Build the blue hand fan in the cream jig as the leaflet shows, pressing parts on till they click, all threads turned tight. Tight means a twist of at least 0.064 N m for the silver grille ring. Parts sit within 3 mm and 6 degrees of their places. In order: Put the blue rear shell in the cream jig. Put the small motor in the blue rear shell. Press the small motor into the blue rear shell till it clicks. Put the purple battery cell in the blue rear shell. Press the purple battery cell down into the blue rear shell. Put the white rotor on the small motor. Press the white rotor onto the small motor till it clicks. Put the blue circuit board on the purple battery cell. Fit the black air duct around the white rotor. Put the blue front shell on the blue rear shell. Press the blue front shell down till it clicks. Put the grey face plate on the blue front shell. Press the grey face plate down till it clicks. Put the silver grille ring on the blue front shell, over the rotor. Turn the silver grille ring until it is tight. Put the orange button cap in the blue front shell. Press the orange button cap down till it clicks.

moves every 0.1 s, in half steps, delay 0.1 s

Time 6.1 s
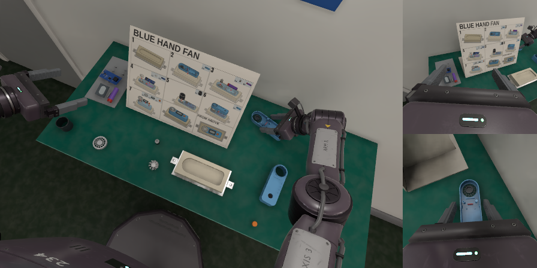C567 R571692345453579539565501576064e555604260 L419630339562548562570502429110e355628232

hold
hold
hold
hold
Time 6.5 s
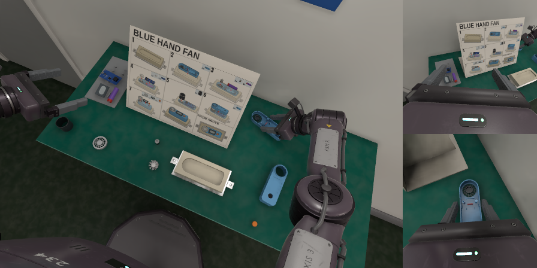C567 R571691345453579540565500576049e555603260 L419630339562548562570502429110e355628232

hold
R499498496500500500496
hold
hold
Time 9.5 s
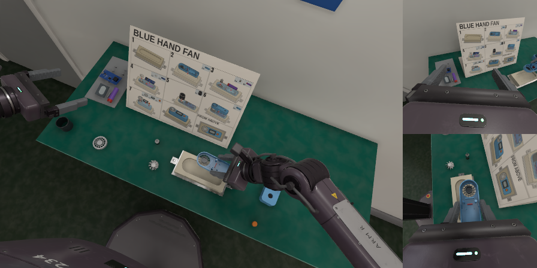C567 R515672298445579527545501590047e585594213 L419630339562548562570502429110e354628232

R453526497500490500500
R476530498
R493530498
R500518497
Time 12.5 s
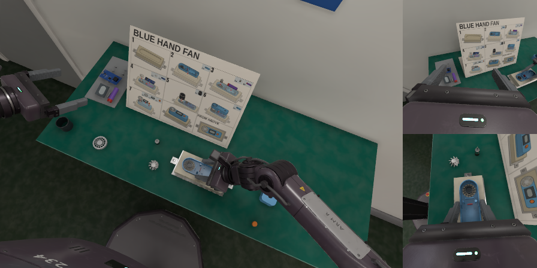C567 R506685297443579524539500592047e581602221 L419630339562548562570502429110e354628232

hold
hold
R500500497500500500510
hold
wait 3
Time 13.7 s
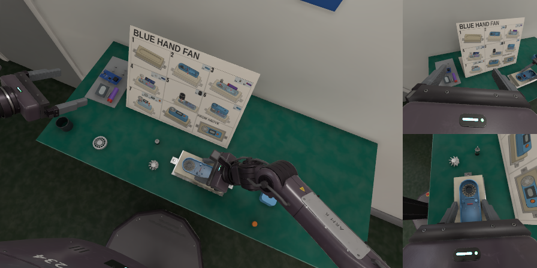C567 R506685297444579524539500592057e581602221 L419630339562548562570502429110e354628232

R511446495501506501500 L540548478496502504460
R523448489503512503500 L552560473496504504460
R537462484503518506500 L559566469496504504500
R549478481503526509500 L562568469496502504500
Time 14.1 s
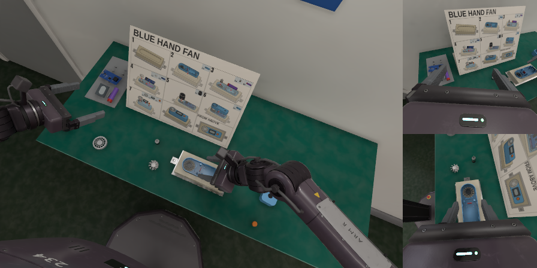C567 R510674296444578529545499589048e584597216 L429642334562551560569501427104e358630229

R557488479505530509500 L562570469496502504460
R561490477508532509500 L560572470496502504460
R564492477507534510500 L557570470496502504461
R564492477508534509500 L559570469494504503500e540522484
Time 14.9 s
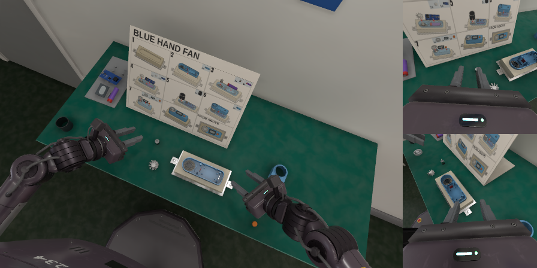C567 R538670287458567561582500557047e584584184 L456674322560560553566500425029e373638220

R566490476510532504500 L529536484499502501500e488502517
R564490477510534504500 L517522489499502501500e490500515
R557492479508532503500 L507510496e496500510
R551494481507526502500 Le498500504
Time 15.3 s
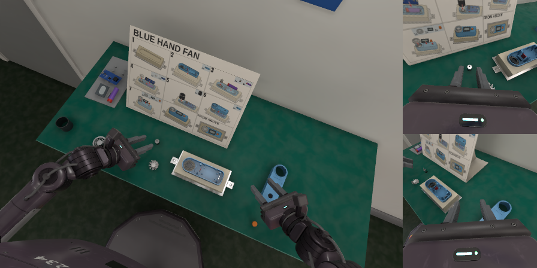C567 R553668282473560575594500534047e581577174 L462681319560562551565500424029e372639222

R537494487507518502500
R521496491504512502500
R510498496
hold
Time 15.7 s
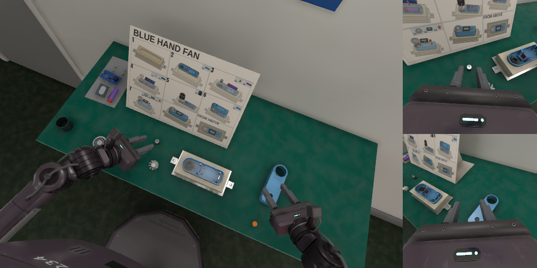C567 R560667279482557580598501522047e580573171 L462681319560562551565500424029e372639222

R497498500
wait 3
R496498498 L496500498
R494498500
L496498498
hold
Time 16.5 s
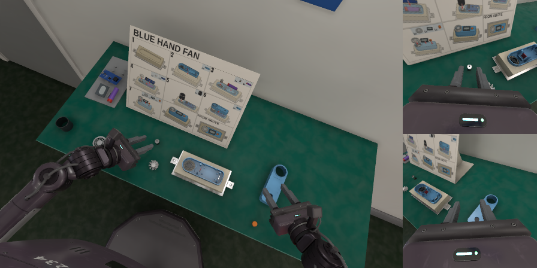C567 R560667279482557580598500522047e580573171 L462681319560562551565500424029e372639222

hold
hold
L512510510e498508524
L525522520e497516547
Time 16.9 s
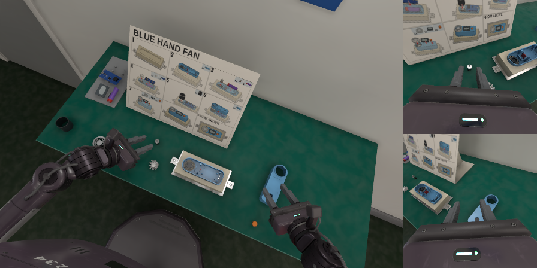C567 R560667279482557580597500522047e580573171 L462681319560562551565500424029e372639222

L528530523e497516552
L524532522e497510549
L514530512e490502542
L503526503e484496532
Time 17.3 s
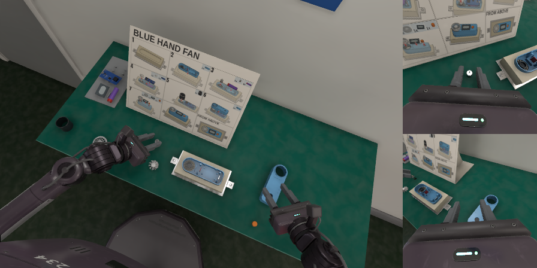C567 R560667280482557580598500522047e580573171 L468688324560562551565500424029e371642233

L499516499e488496517
Le497500506
hold
L497498500500500500480
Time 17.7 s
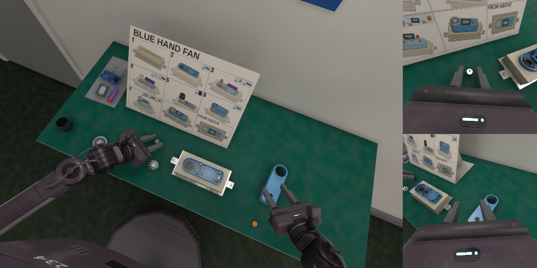C567 R560668279482557580597500522047e580573171 L468691324560562551565500424029e369641237

hold
hold
hold
hold
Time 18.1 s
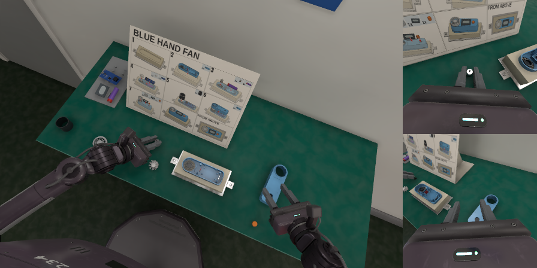C567 R560667280482557580597500522047e580573171 L468691324560562551565500424015e369641237

hold
L499498499500500500495
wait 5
L497480500e486492514
L499462499e472486526
L506460492500502500500e480490522
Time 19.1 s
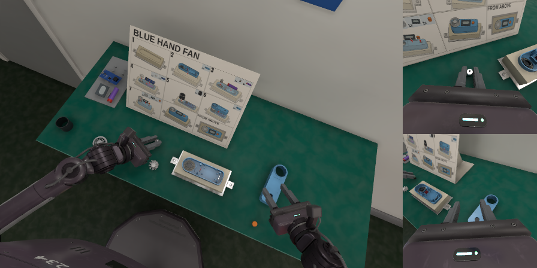C567 R560667280481557580597500522047e580573171 L468689324560562551565500424015e368640238

L520464484501506499500
L543466467501514499500
L563468451500520500500
L576468441500524500500
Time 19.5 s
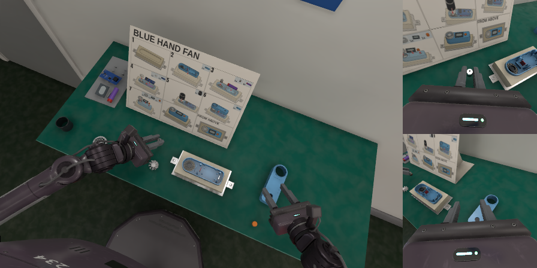C567 R560667280482557580597500522047e580573171 L473681321563561548561500421015e366639242

L581466437499526499500e525516537
L574468441499524499500e526514539
R497498500 L562474449500520500500e530516529
L548492460500516500500e523510527
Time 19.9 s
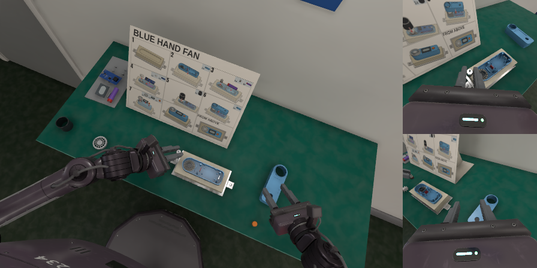C567 R560667280482557580598500522047e580573171 L491674308570562536545500411015e371643249

L530510474500510500500e511502531
L513524488e502500520
L502526496500502497500
L499520499
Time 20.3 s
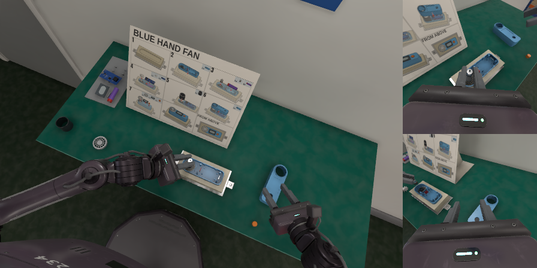C567 R560668280482557580597500522047e580573171 L499676302573562530538500408015e374644254

L499512499500500500500
hold
L497500500
hold
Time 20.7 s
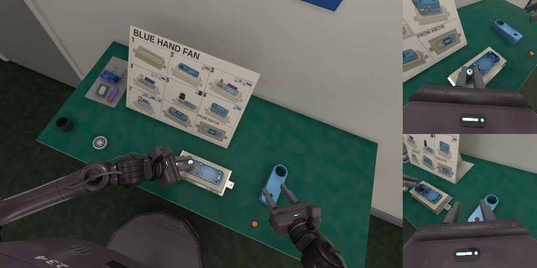C567 R560667280482557580598500522047e580573171 L499679302573561530538500407015e374644254

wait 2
L494506497
L493514496e493494513
L494516497e492494521
L497514500501500501500e497496517
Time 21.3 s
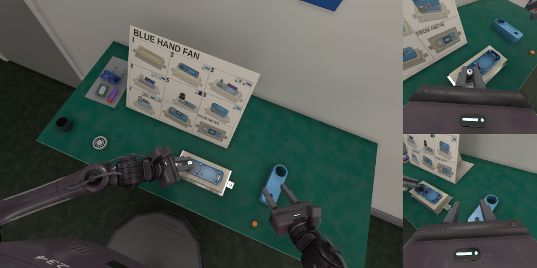C567 R560667280482557580597500522047e580573171 L498681301573562530538500407015e373643255

L497510500
hold
hold
hold
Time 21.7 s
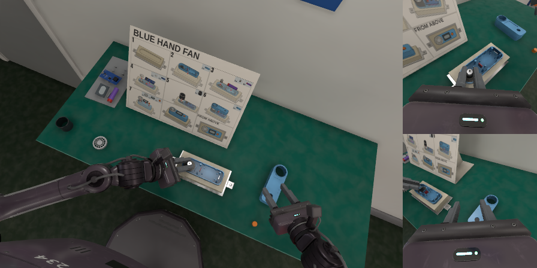C567 R560667280482557580597500522047e580573171 L498683302572562530538501407015e372643257

L497504500
L497508500499500499510
L499506499499500499507
hold
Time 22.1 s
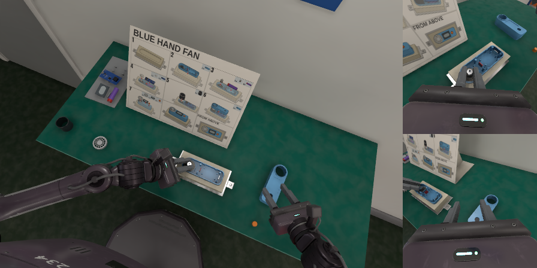C567 R560667280482557580597500522047e580573171 L498684302573562530538500407015e372643257

L499500499
hold
hold
L497496500
L497486500
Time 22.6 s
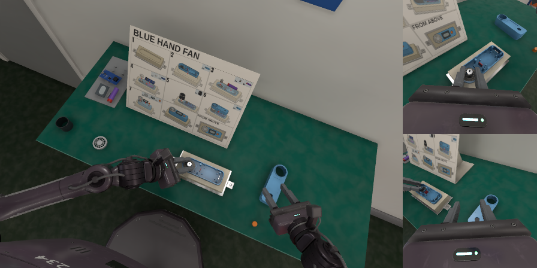C567 R560667280482557580597500522047e580573171 L498684301573562530538500407022e373643256

L499478499
L499482499
L500492500
hold
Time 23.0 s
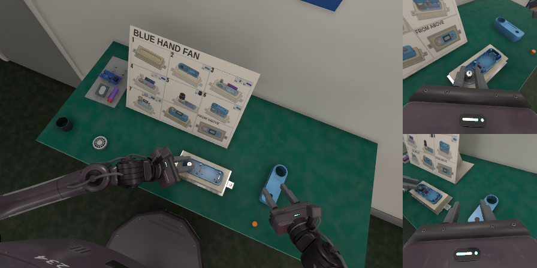C567 R560667280482557580597500522047e580573171 L498681302573562530538500407022e372643257

hold
L499498499500500500486
hold
hold
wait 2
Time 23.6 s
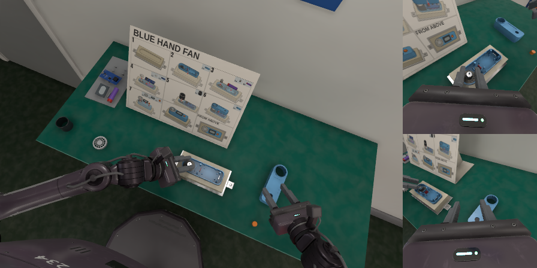C567 R560667280482557580597500522047e580573171 L498681302573562530538500407022e373643257

hold
L496500498
L496508498
L496514498
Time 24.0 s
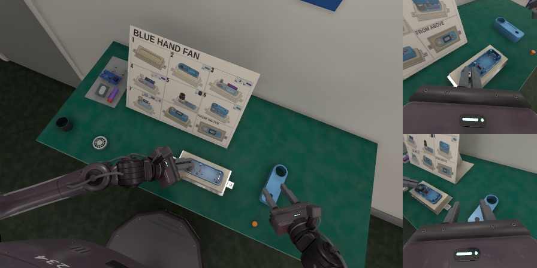C567 R560667280482557580597500522047e580573171 L498681302573562530538500407005e372643257

L494518497
L490522496
L487530495
L489532497
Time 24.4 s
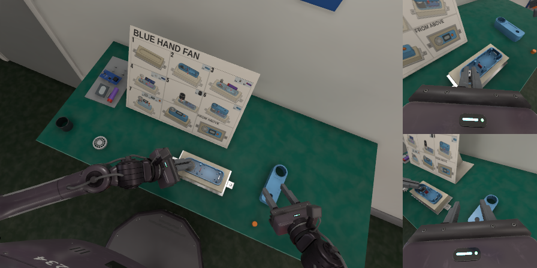C567 R560667279482557580597500522047e580573171 L498683301574560530538500407005e372642257

L490534498
hold
hold
hold
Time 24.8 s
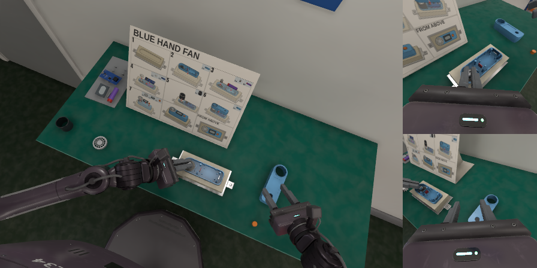C567 R560667279482557580597500522047e580574171 L497683302575558531538500407005e371642257

L490512496
L490492496
L491472503e500500503
L488458511501496501527
L470474520500490500500
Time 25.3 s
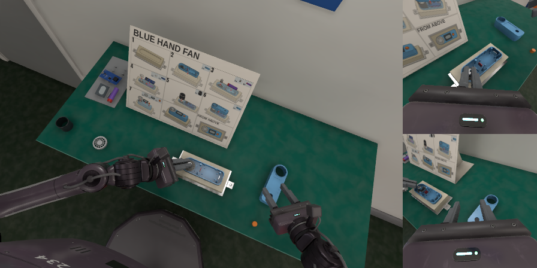C567 R560668280481557580598501522047e580574171 L496680302573562530538500407005e370642257

L448490538500486500500
L428500558501480499500
L416504569501474499500e455466490
L409506573501472499500e458466488
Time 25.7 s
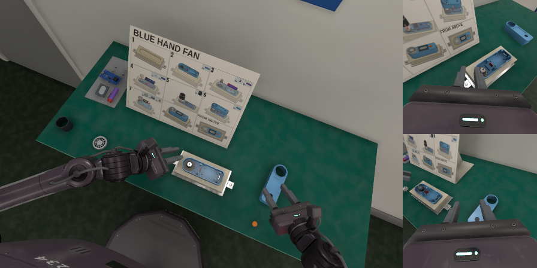C567 R560667279482557580597500522047e580573171 L486677310569561538548500412027e364637257

L409504573501472499500e461466491
L408504571501472499500e465468495
L408504571501472499500
L409506573501470499500
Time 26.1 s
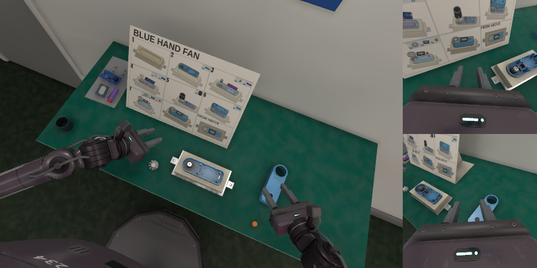C567 R560667280481557580597500522047e580573171 L466678326560560552565500424032e355629255

L411506571501470499500
L409504570501472499500e486482494
L408504571501472499500
L408504571503472500500
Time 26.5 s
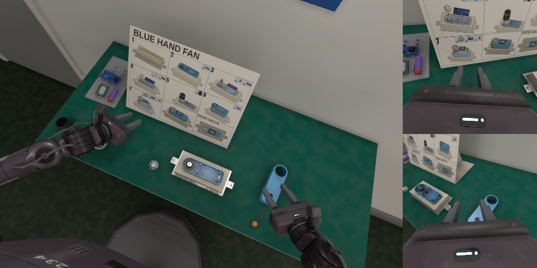C567 R560667280482557580597500522047e580573171 L446679342548559564580500440032e350624255

L411504569503472500500
L416504563501474499500
L425504555501478499500e503504500
L444502540503484500500
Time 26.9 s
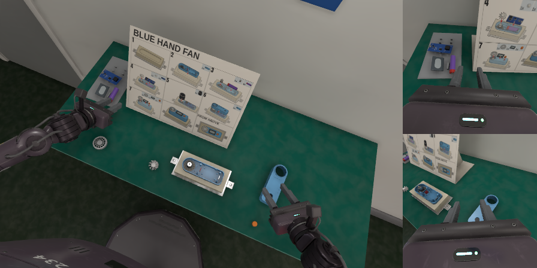C567 R560667280482557580597500522047e580573171 L427680358534558574591500458032e348621255

L467500523501488501500
L484498510
hold
L499500499
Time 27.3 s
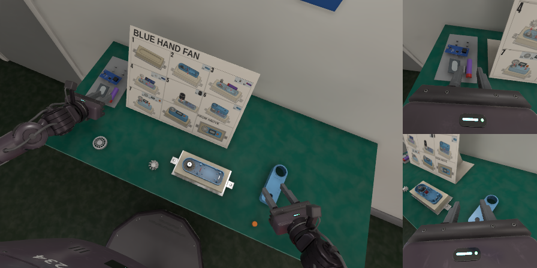C567 R560667280482557580597500522047e580573171 L419681364527558577594500466032e348622255

hold
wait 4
L501498499
hold
hold
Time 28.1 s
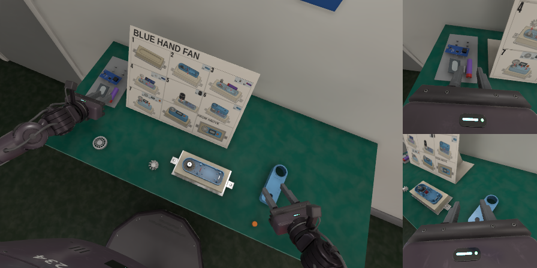C567 R560667280482557580597500522047e580573171 L419681364527558577594501466032e349622255

hold
L504506513497500500500
L511514529494498500500
L514520544493498501500
L516524548491498503500
